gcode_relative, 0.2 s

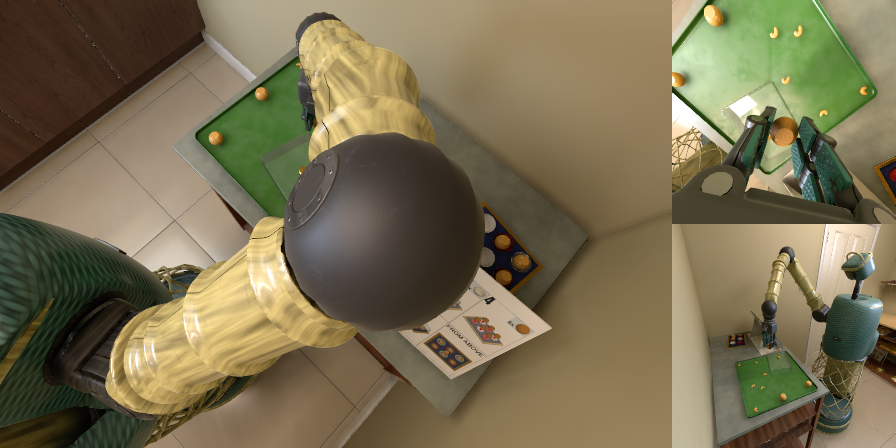R 635 -253 206, 1 1 -100, 19 -98 -1, 32. Base. Camera 225 -447 930, 27 8 -96, 42 -91 4

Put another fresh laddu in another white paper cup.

G91 G1 X-7.0 Y-47.8 Z-0.5 A0.1 B0.0 C-4.2 S27.9
